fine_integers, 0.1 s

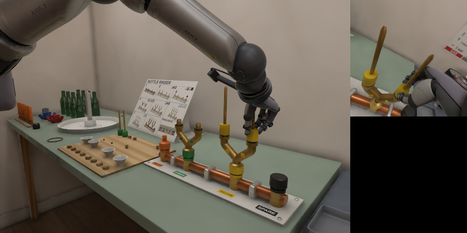R 505 -518 170, 15 30 -94, 96 -26 7, 19, tips 14 22 104, 21 54 105, 6 54 105, -8 36 47. Base. Camera -16 -775 318, 69 70 -20, 71 -71 -1
50531,-51809,16986,-23432,-18090,-4505,1915,1398,2203,10426,2060,5405,10505,561,5351,10478,-829,3620,4700,0,0,0

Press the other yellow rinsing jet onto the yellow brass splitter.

50450,-51634,15841,-23359,-18016,-4393,423,1598,5200,9225,1786,4069,10064,469,3861,9903,-827,3624,4692,8,4,2
